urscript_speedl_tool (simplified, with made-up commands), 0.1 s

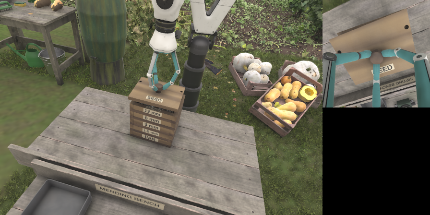R 31 418 588, 0 100 -1, 41 -1 -91, 22, tips 0 -17 198, 16 9 198, -14 9 198. Camera 1460, 6 66 75, 100 -10 0

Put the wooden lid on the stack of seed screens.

speedl(in_tool([0.000, 0.000, 0.000, 0.00, 0.00, 0.00]), a=5)
rq_move(244)
set_thumb([0.000, 0.000, 0.000])
set_index([0.000, 0.000, 0.000])
set_middle([0.000, 0.000, 0.000])
